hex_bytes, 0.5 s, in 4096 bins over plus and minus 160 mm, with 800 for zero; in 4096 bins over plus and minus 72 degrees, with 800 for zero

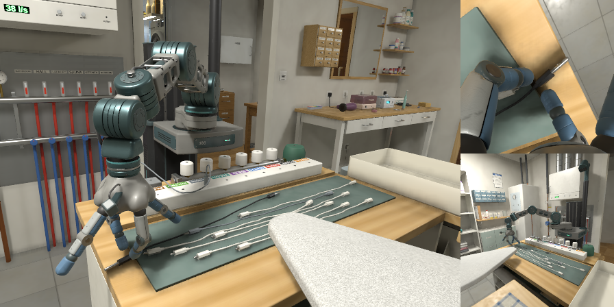R -191 360 543, 0 100 0, -76 0 65, 20, tips 0 -19 157, 124 0 138, 0 20 158, -124 0 138. Base. Camera 1180, 1 28 96, 100 -4 0

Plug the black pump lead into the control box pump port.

81784E8EB800800800DFC800800800800800800800800800800800800800800800
